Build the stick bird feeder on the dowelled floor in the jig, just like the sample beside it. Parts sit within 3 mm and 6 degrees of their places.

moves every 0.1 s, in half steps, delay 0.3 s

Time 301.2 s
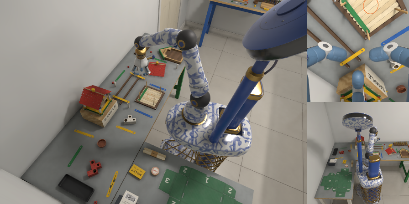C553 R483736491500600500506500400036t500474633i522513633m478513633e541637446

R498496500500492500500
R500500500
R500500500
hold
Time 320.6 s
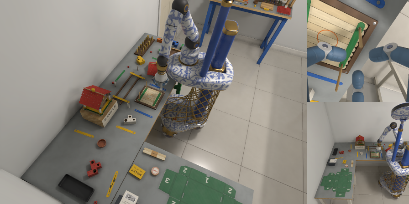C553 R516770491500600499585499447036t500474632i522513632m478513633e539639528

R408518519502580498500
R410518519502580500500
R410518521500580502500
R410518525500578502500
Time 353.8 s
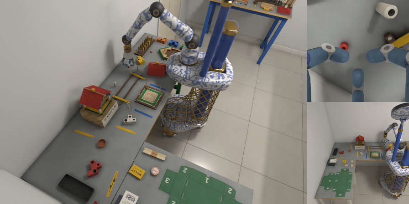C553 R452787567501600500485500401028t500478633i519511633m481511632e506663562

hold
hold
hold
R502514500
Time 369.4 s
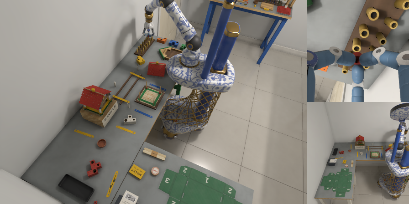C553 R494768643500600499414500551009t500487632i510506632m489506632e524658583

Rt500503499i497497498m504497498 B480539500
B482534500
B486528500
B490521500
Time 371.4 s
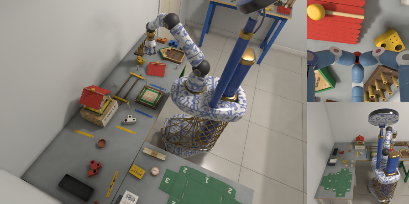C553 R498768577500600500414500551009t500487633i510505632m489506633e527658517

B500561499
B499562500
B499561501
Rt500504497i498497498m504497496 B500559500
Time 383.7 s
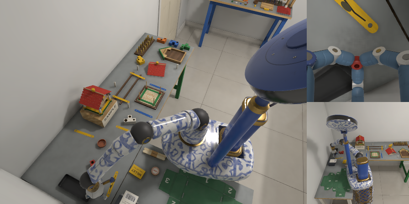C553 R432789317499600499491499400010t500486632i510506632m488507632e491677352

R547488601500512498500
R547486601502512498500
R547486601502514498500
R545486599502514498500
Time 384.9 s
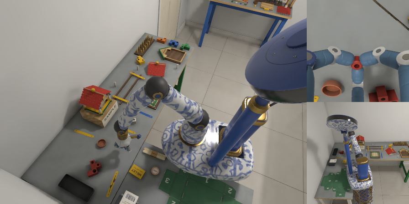C553 R463781380500600500462499407010t500486632i510506632m488507632e507648385

R545486599502514498500e531484540
R545486599502514498500
R545488599500514500500
R545488601500512500500
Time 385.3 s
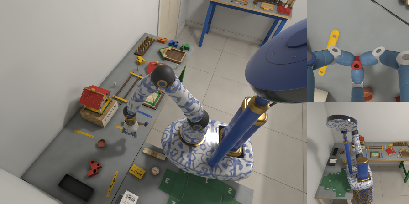C553 R473778401499600500453499412010t500486632i510506632m488507632e513644396

R545488601502512498500
R545486599502514498500
R545486599502514500500
R547486601500514500500
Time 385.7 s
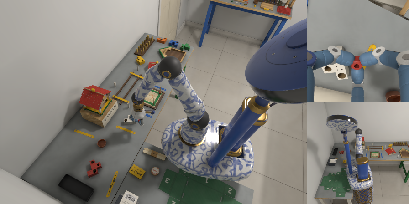C553 R482776420499600499446499416010t500486632i510506632m488507632e519642405

R547486599500514500500
R545488599502514500500
R545488599502512500500
R541488589502512498500
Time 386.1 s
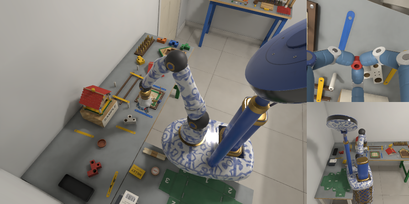C553 R493773441500600499438499422010t500486632i510506632m488507632e526641414

R531490570502510500500
R519494544500506500500
hold
R502500504i497497497m503498498
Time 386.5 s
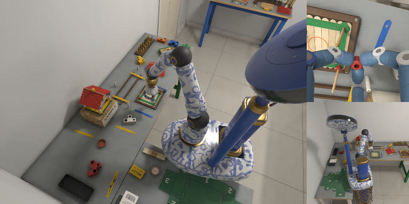C553 R503770463500600500430500429010t500486632i510506632m488507632e533643423

R500500500502500500500
R500500500
hold
R502504496
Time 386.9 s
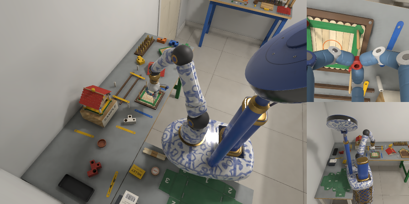C553 R505770467500600499429499430010t500486632i510505632m488506632e533644425

R508514494
R510518494
R506516496
R502514498
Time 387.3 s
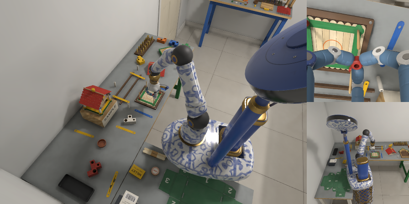C553 R505770467500600500429500430010t500486632i510505632m488506632e533644425

R500512500
R500516500
R500526500
R500536500
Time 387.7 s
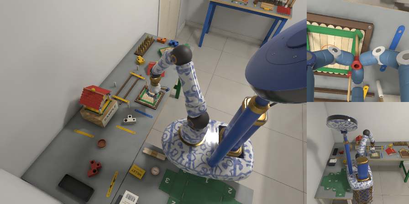C553 R507774466500600500429500430010t500486632i510505632m488506632e532645427

R500542500
R500546500
R500548500i496499498m503497498
R500544500
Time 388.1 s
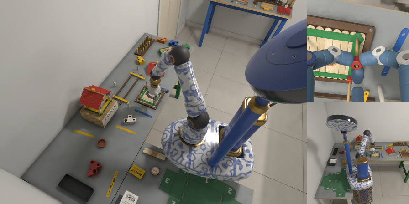C553 R507780466500600500429500430010t500486632i510505632m488506632e530649431

R500542500
R500536500
R500528500
R500516498
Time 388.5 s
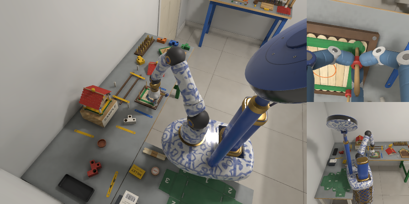C553 R507789466500600500429500430010t500486632i510506632m488506632e527654435

hold
R500500500
hold
Ri497497499m504498498
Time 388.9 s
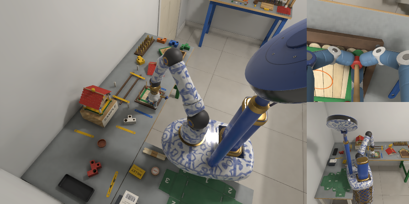C553 R507795466500600500429500430010t500486632i510506632m488506632e525658438

Rt500501499i499499499m502499499
R500498500t500501500i500500499m500499500
Rt500499500i501501500m499500500
R500496500t500498500i501501500m498501500
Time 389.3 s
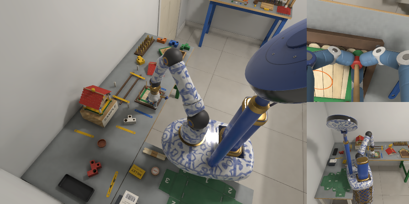C553 R507795466500600500429500430010t500486632i510505632m488506632e525658438

R500482500t500497500i502501500m498501500e500488488
R500458500t500497500i502502500m497501500e508472474
R500430500t500492500i509505500m493504500
R502406500t500487501i513508500m489507500
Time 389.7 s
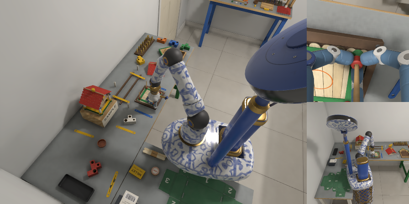C553 R507795466500600500429500430014t500484632i512506632m486507632e525657437

R488408486t500485504i516509504m486510504
R463428465t500486509i515509510m484510511
R441460445498502498500t500488510m488507511
R429488433t500492507i508504507m493504507
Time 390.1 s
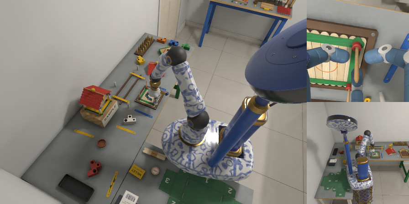C553 R507781466500600500429500430030t500476633i519511632m480510632e529649430

R423502427498502500500t500494504
R421508423t500498501i502501502
R419508423500502500500t500500499
R421508423500504500500t500501499
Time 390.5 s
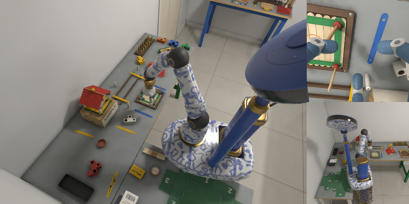C553 R496771456500600500428500431066t500459643i534520642m464520644e527643419

R421508425
R421508425
R419508425500502502500
R421508423
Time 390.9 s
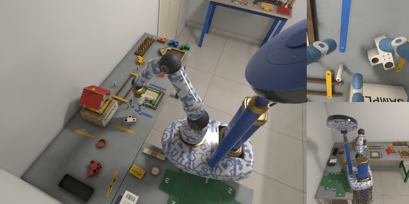C553 R478773440501600500426501432068t500458644i537521644m463521644e518645411

R423506425498502500500
R421506425
R421508425500502502500e457530455
R421508423500502502500e457532453
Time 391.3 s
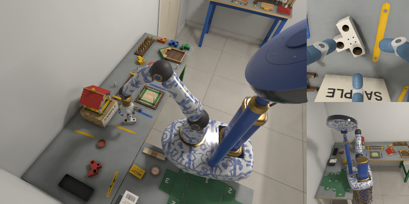C553 R461775424500600500426501433068t500458644i537521644m463521644e509649403

R421508425500502502500
R421508425
R423510425500502500500
R423512427500504500500
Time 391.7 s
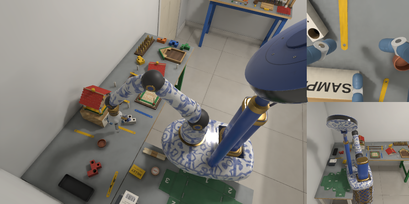C553 R442777406501600500424501434068t500458644i537521644m464521644e497658392

R435520439
R457530459
R478528478
R492516492498500502500
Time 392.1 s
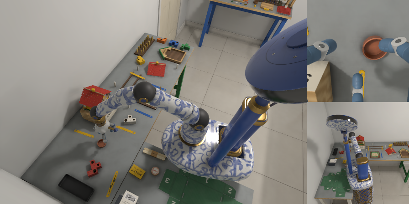C553 R427779392501600501423501436068t500458644i537521644m464521644e490666386

R498504500
R500498502
hold
hold
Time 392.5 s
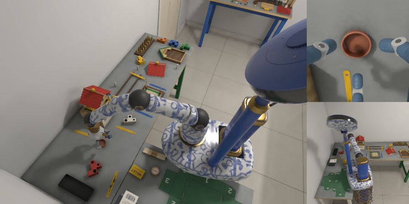C553 R421784387501600500423501436068t500458644i537521644m464521644e486673383

R500518502
R502536504
R502544504
R502544502
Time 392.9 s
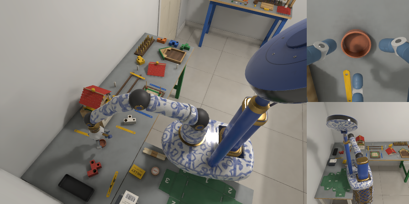C553 R421784387500600500423500436068t500458644i537521644m464521644e486673383

R500538502
R500530500
R500516500
hold
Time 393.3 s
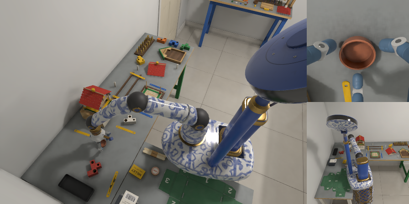C553 R421793387500600500423500436068t500458644i537521644m464521644e484678384

hold
Rt500505495i495498494m504498494
Rt500505494
Rt500505494i496498494m504498494
Rt500503496i497498494m504498494
